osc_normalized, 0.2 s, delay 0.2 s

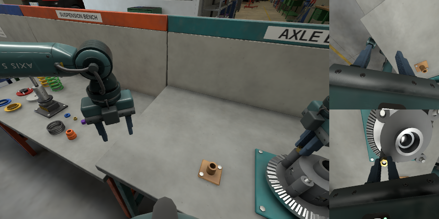R 353 -380 141, 0 0 -100, -97 24 0, 16. L 385 132 164, 0 0 -100, 36 -93 0, 58. Base. Camera 114 0 476, 77 0 -64, 0 -100 0

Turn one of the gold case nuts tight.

[0.002, 0.001, -0.001, 0.000, 0.002, -0.700, 1.00, 0.000, 0.000, 0.000, 0.000, 0.000, 0.000, -0.06, 0.000, 0.000, 0.000]
